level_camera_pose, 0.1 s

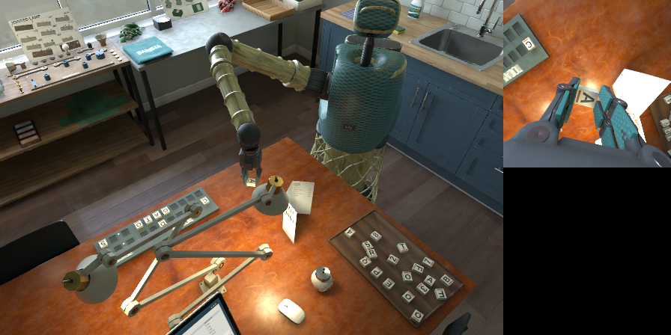R -32 1034 975, 1 100 0, 98 -1 -20, 35. Base. Camera 1301, -2 71 71, 100 3 0
R492758494501600500598499480035 B500500500

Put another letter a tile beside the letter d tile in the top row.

R477765495500600500596500471022
